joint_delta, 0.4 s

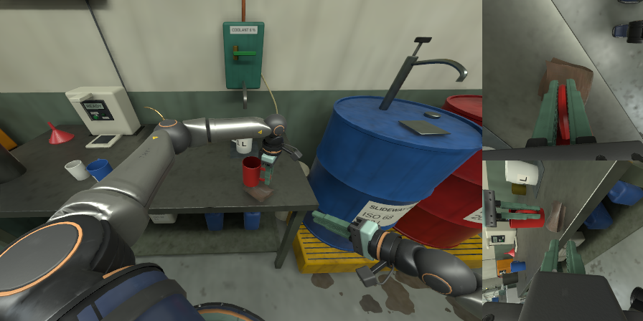R joints 77 46 -97 113 -103 17 -97, 447 15 971, 30 83 -47, -9 -47 -88, 10. L joints 87 37 -89 80 -91 88 -42, 519 212 947, 0 -2 -100, -100 -9 0, 10. Torso joints 366. Camera 110 50 1397, 63 45 -64, 58 -82 0

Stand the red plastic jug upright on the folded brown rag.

R500500500500501500499500 L495425501430497498634490
